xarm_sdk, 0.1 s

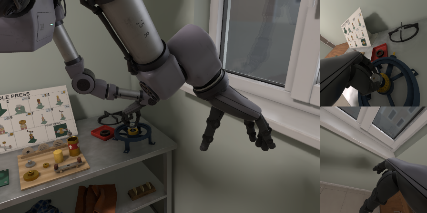R 487 -386 412, 0 0 -100, 100 0 0, 96, tips 15 -12 123, 26 105 124, 5 106 125, -16 106 122, -40 102 103. L 341 383 110, 1 1 -100, 93 -37 1, 23, tips 15 -29 124, 22 -66 125, 5 -67 125, -12 -43 55, -28 -40 51. Base. Camera 253 -793 674, 19 91 -37, 98 -21 -1
right.set_servo_cartesian([487.2, -385.8, 411.6, 179.9, 0.0, 90.0])
right.set_gripper_position(850)
right.move_thumb(15.0, -12.1, 123.1)
right.move_index(25.9, 105.4, 124.4)
right.move_middle(5.0, 106.3, 125.3)
right.move_ring(-16.1, 106.2, 121.7)
right.move_little(-39.7, 102.0, 103.2)
left.set_servo_cartesian([341.1, 383.0, 110.3, 179.6, -0.7, 68.1])
left.set_gripper_position(200)
left.move_thumb(15.0, -28.7, 123.9)
left.move_index(22.1, -65.6, 124.7)
left.move_middle(5.0, -66.9, 124.9)
left.move_ring(-11.8, -42.7, 55.4)
left.move_little(-27.8, -40.3, 50.7)
base.move(0.0, 0.0, 0.0)

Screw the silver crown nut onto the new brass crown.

right.set_servo_cartesian([486.7, -386.2, 411.6, 180.0, 0.0, 90.0])
left.set_servo_cartesian([341.5, 383.6, 106.3, 180.0, 0.2, 78.6])
left.set_gripper_position(69)
left.move_thumb(16.1, -40.8, 120.8)
left.move_index(21.2, -59.3, 123.1)
left.move_middle(5.0, -60.5, 122.8)
left.move_ring(-11.6, -42.4, 55.9)
left.move_little(-27.4, -39.7, 51.2)
base.move(0.2, 0.1, 0.0)
